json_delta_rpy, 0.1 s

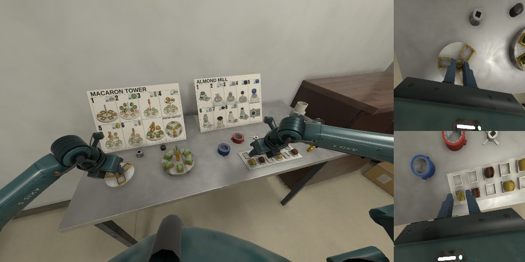R 439 -324 74, 39 2 -92, 9 -100 1, 30. L 456 241 62, 34 -7 -94, -21 -98 0, 17. Base. Camera 114 -14 503, 76 -13 -63, -17 -99 0

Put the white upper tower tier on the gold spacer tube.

{"left": {"position": {"x": -1.2, "y": -16.9, "z": 10.7}, "rotation": {"roll": 0.0, "pitch": 0.0, "yaw": -1.9}, "grip": 0.00}}
